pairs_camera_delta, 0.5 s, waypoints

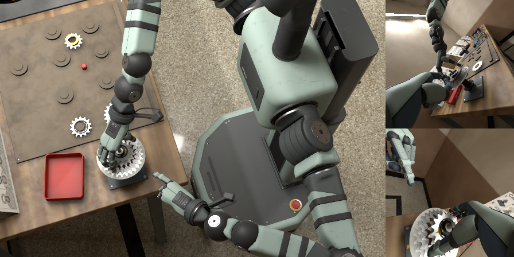R -185 62 1553, 10 45 89, -61 73 -31, 81, tips 12 -7 104, 18 86 105, 3 86 105, -10 87 102. L -67 160 1520, -39 5 92, 69 68 26, 0, tips 27 -65 79, 24 -92 102, 4 -34 54, -8 -32 49. Base. Camera 2453, 1 -37 -93

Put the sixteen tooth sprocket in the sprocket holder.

R: position x=+0 y=-7 z=-10 rotation rx=-0.6 ry=-7.5 rz=-12.0 thumb thumb_x=+0 thumb_y=+1 thumb_z=+0 index index_x=+0 index_y=+0 index_z=+0 middle middle_x=+0 middle_y=+1 middle_z=+0 ring ring_x=+0 ring_y=+0 ring_z=+0 | L: position x=+0 y=+0 z=+0 thumb thumb_x=+1 thumb_y=-1 thumb_z=+0 index index_x=+0 index_y=+1 index_z=+0 middle middle_x=+0 middle_y=+0 middle_z=+0 ring ring_x=+0 ring_y=+0 ring_z=+1 | base forward=+0 left=+0 turn_left=+0.0
